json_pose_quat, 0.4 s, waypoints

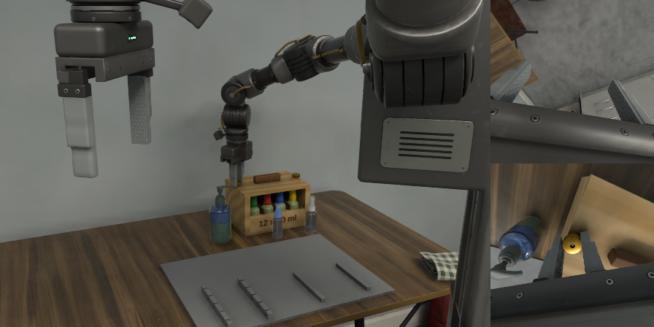R 509 -604 903, 0 0 -100, -33 -95 0, 25. L 368 444 1301, 0 0 -100, 0 100 0, 110. Base. Camera 124 914 1441, 22 -93 -29, -97 -23 0
{"right": {"position": [0.509, -0.604, 0.903], "rotation": [0.000, 0.986, -0.166, 0.002], "gripper": 0.025}, "left": {"position": [0.368, 0.444, 1.301], "rotation": [0.000, 0.000, -1.000, 0.000], "gripper": 0.110}, "base": [0.000, 0.000, 0.000]}

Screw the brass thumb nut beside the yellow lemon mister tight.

{"right": {"position": [0.508, -0.601, 0.903], "rotation": [-0.003, 0.811, -0.586, 0.000], "gripper": 0.020}, "left": {"position": [0.368, 0.445, 1.301]}}
